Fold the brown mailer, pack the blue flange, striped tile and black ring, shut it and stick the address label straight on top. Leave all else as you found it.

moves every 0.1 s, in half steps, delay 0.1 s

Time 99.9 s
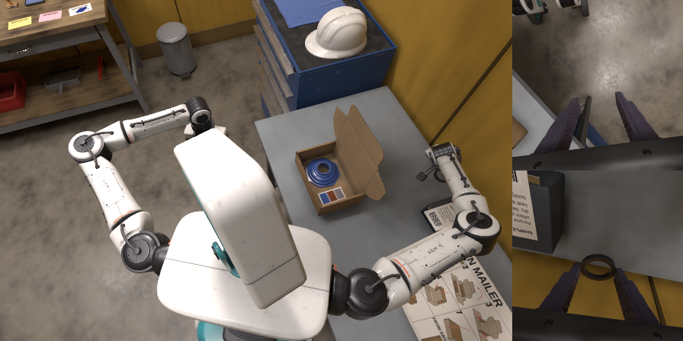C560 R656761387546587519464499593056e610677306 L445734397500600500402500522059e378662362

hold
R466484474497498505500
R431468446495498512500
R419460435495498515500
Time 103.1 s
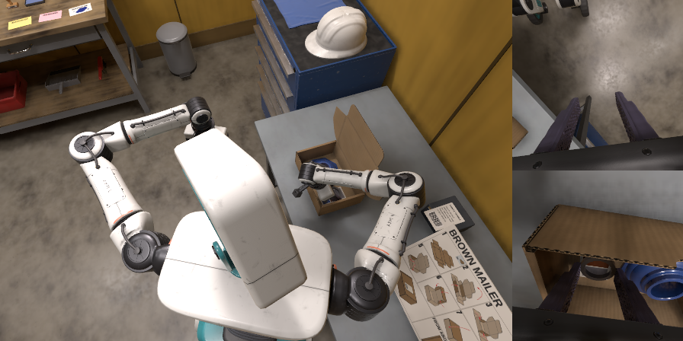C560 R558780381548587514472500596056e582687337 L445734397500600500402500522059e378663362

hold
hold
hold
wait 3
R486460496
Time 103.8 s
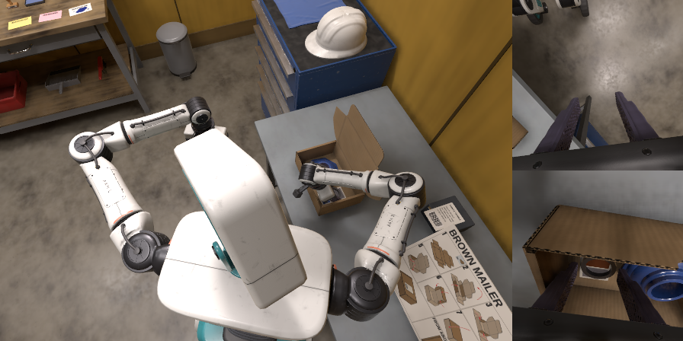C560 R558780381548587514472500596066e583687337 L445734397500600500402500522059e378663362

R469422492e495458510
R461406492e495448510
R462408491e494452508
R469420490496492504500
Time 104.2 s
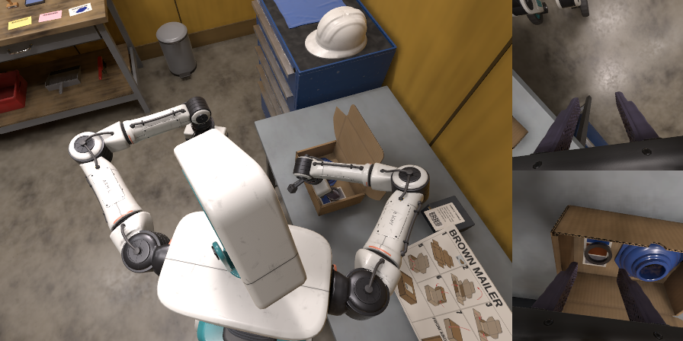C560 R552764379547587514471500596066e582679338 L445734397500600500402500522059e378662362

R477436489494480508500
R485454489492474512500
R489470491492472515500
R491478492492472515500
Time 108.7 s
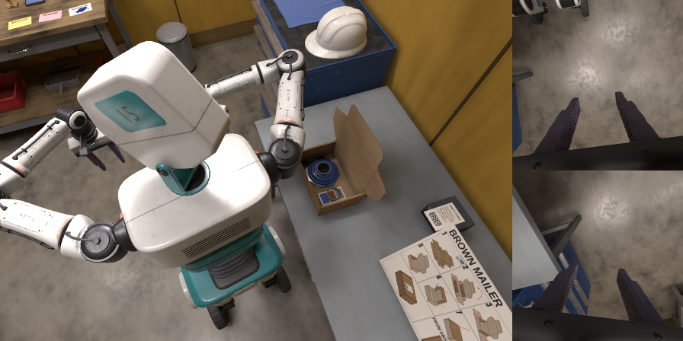C560 R443746444505596527402500518066e514667435 L351734399500600500410500456059e322663327

B562500500
B557500501
B550500501
B542500500
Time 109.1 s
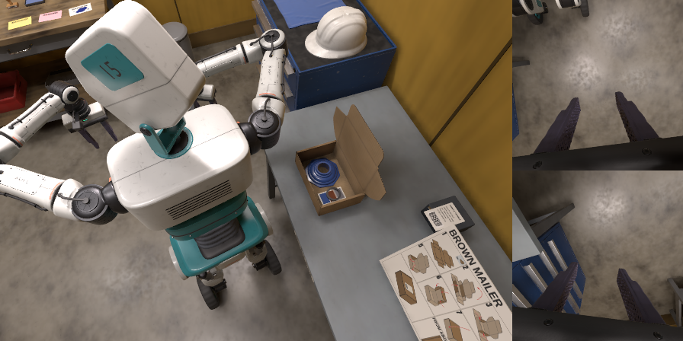C560 R431746468505596527402500518066e502667460 L339734423500600500410500456059e310663352

B534500500
B524500500
B514500500
hold
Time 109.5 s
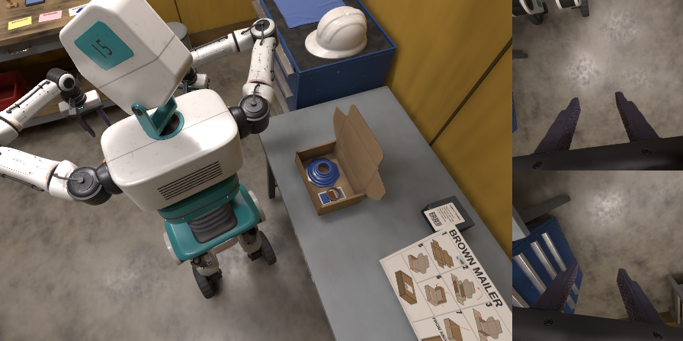C560 R425746480505596527402500518066e495667474 L333735435500600500410500456059e303663365

B500500496
B499500490
L500500500 B500500483
B501500477
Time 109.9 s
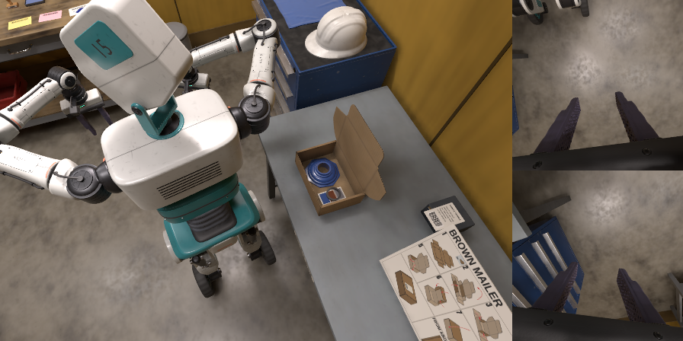C560 R427745480506596527402500520066e496667474 L334734437500600500410500457059e302663368

L501500501 B501500471
B501500465
B500500460
R503500500 B500500454
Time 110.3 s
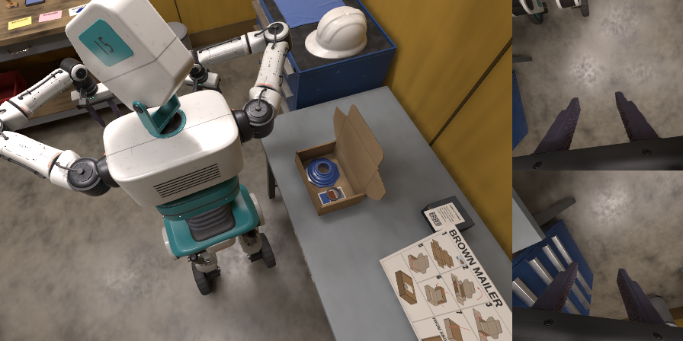C560 R438745481508596527404500529066e505667468 L342734446500600500406500466059e304663380

B500500449
B500500444
L501500501 B500500439
B500500434
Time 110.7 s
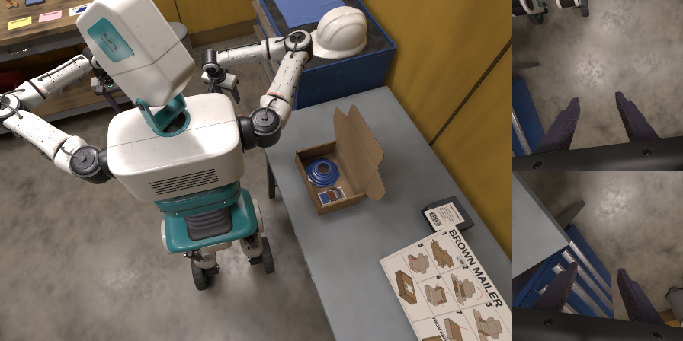C560 R458745478512596525410500544066e521667456 L357734460500600500402500482059e308663400

B500500431
B500500427
B500500424
B500500422
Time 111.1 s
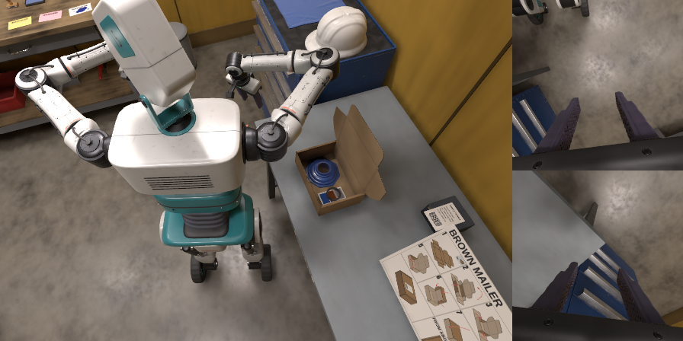C560 R480745472517596522420500560066e539667436 L377734473500600500400500500059e319663425

B500500420
R501500499 B500500417
B500500416
B500500416
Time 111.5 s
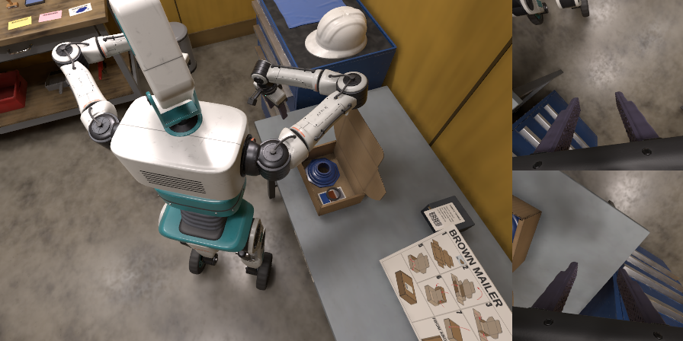C560 R509745456522596517439500579066e555667409 L410734485500600500404500528059e339663452

B500500415
B500500415
B500500416
B500500417
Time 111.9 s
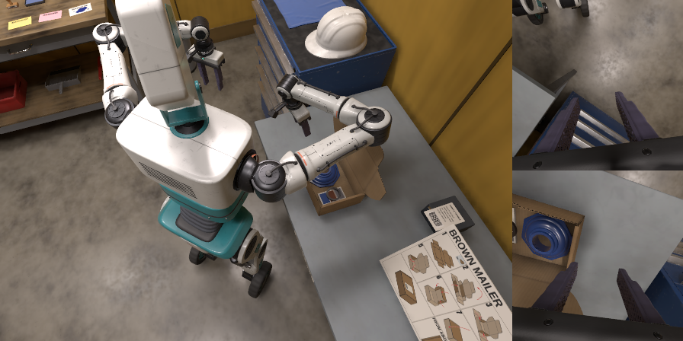C560 R528745437525596512459500591066e563667376 L439734487500600500413500548059e366663473

B500500418
B500500421
B500500423
B500500426
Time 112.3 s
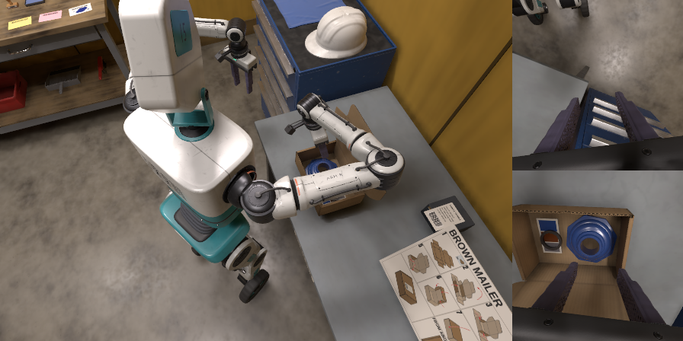C560 R544745411527596505482500598066e563667344 L470734482500600500427500569059e396663487

B500500429
B500500433
B500500438
R500500503 B500500442
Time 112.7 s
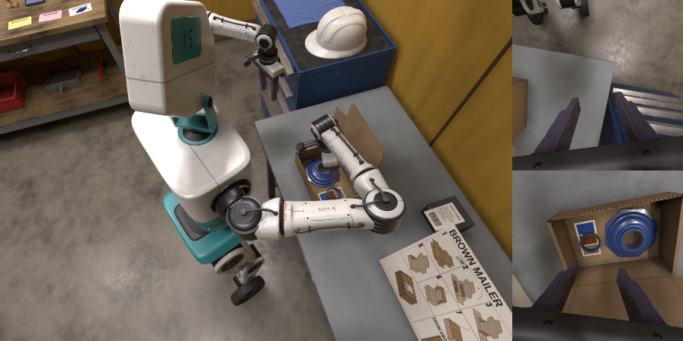C560 R553745386528596499504500600066e557667317 L496734471500600500444500583059e424663493

B500500447
B500500452
B500500457
L499500501 B500500462
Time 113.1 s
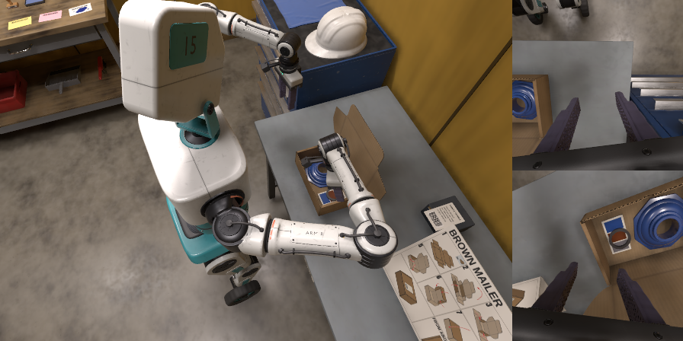C560 R556745365527596494522500598066e548667298 L515734459500600500460500591059e446663493

B500500469
B500500475
B500500481
B500500487
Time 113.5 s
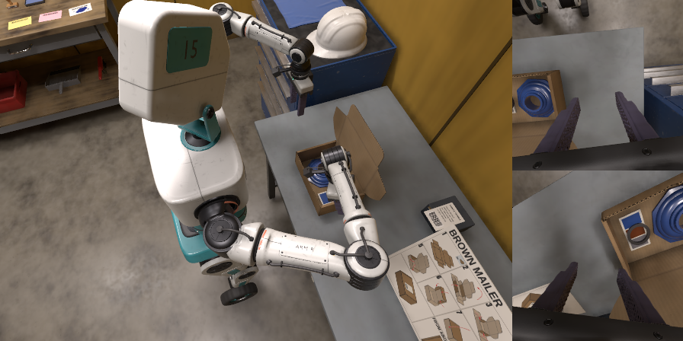C560 R556745354526596492531500595066e542667287 L523734451500600500468500595059e459663491

R500500503 L499500501 B500500494
hold
hold
hold
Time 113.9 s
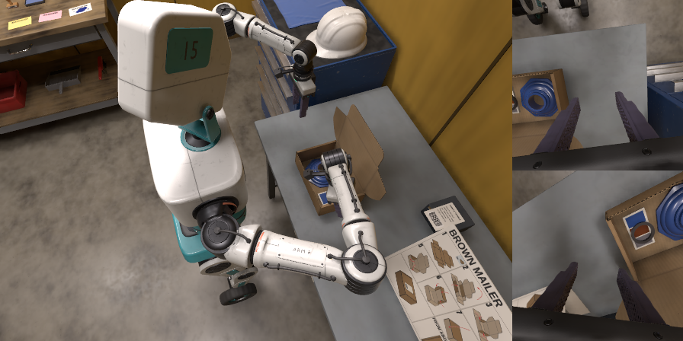C560 R556745353526596491532500595066e540667285 L525734450500600500470500595059e462663491

hold
R504460504501494501540 L516492488497504497540
R508424509501488501540 L531484475496508493540
R515432516504478502540 L539480468496508493540
R520462522507470505540 L539482468496508493540
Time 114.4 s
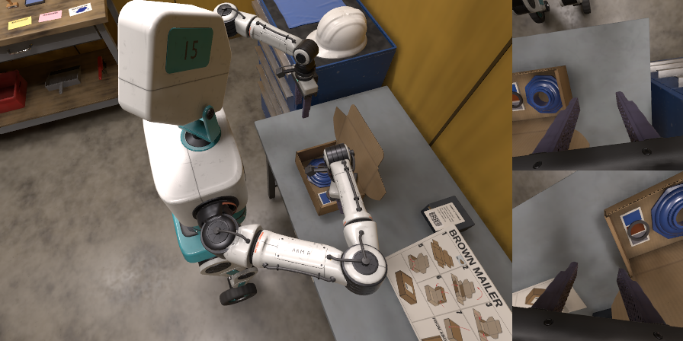C560 R557737354526596493528500596066e539664284 L528733447503600498472502596072e464662490

R525476526507466507535 L540482470493510493527
R524478527505466506500 L539482471493510493500
R521478527507466505500 L537482470495508491500
R521478527507464505500e499496499 L539482468496508493500
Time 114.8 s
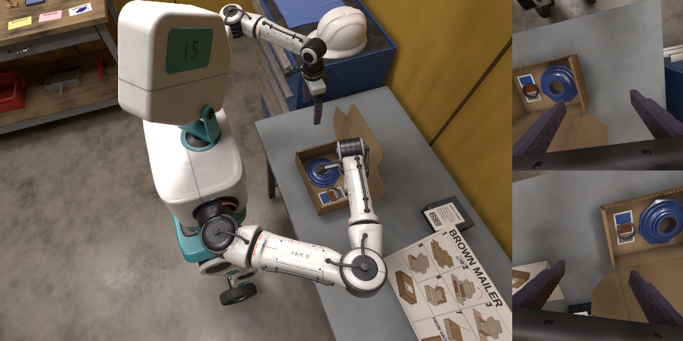C560 R561731358523597502507496600106e538663282 L536729442507600495478507597108e469662486

R523478525507464505500e499494499 L540482470496508493500
R523476525507466505500 L539482471495510491500
R521476527507466505500 L539480471495510491500
R521478527507466505500 L537480470495508491500e521490481
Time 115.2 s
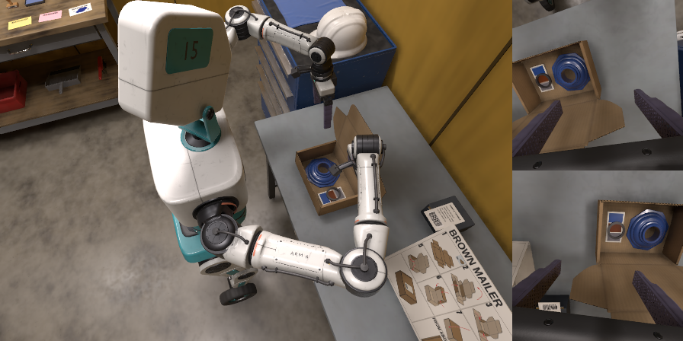C560 R566725365516598513478490597120e538662282 L545724434513599490486511598121e474661483

R521478524507466505500 L539482468495508491500
R519480521507468505500 L536482471496508493500
R510486515504480502500 L522488483496506496500
hold
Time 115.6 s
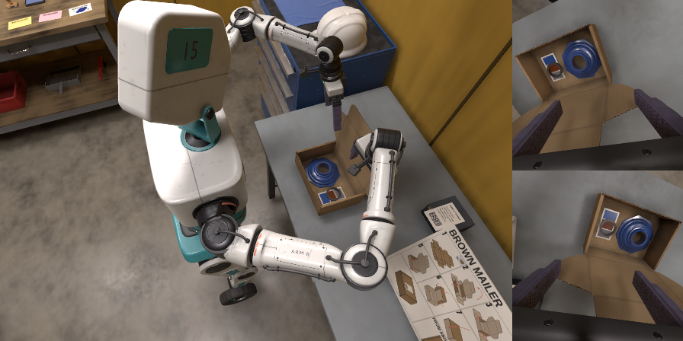C560 R570721369509597521457485589120e539663285 L553721429517598486493515599121e479659478

hold
R501500501501500499500
hold
hold
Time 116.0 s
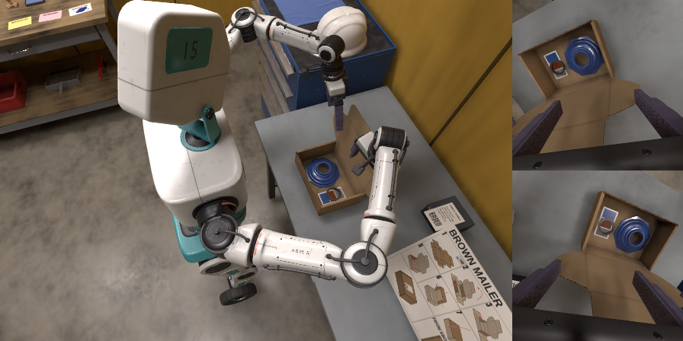C560 R571720371507597522452484586120e540663286 L554720427518597485495517598121e479660478

R539506511498490504500 L539506511500510503500
R572518521498482507500 L572518521498518507500
R561552518498484507500 L563554517498514507500
R531578508e507530523 L531578508
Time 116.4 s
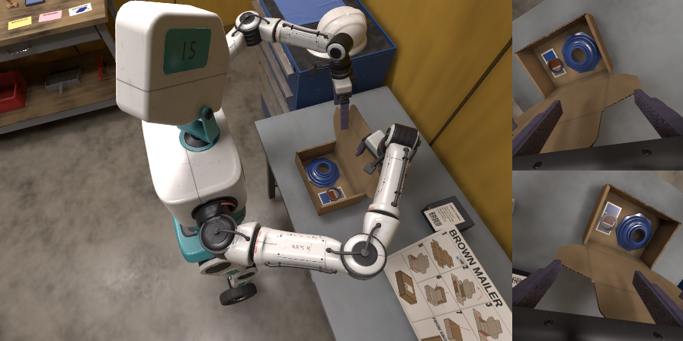C560 R578721373503597522447483583120e541665292 L562721429515597483501517599121e485662473

R507562502500504500500 L507560502500498500500
R500532500501512501497 L500530500500488500497
R495512497500520503500 L496512501499480501500e497496505
R489504494500526506500 L490504498496474504500
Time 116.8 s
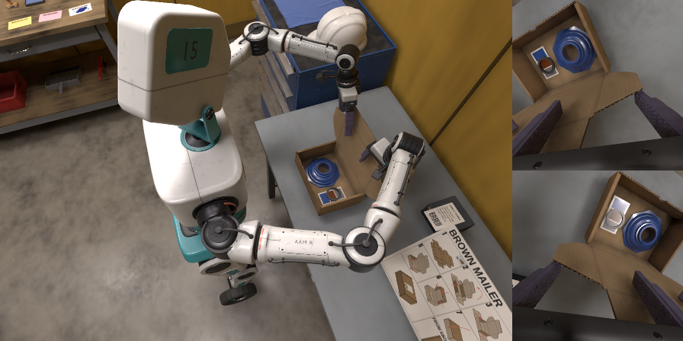C560 R582733374501598522448482583120e542670295 L566733430513598483499518598121e488668471

R486500496501530507497 L486498496494470505500
R482500497501532507491 L485500495495468507491
R482500500501534507500 L485500492495466507500
R480500502501532507492 L485500489497466505492
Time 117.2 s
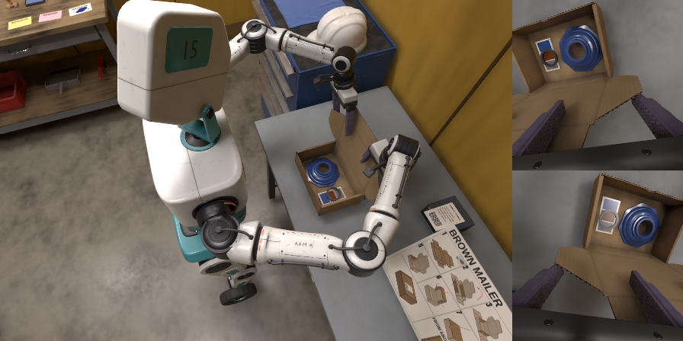C560 R579734373502598522468480592108e542670293 L563734430513598482478520596109e486667473

R481500503499532508500 L487500488497468505500
R483500507499530508490 L488498484494470505490
R484500509501528507500 L491498481494470505500e497488500
R484500512501528507489 L493498480494470505488e500488497
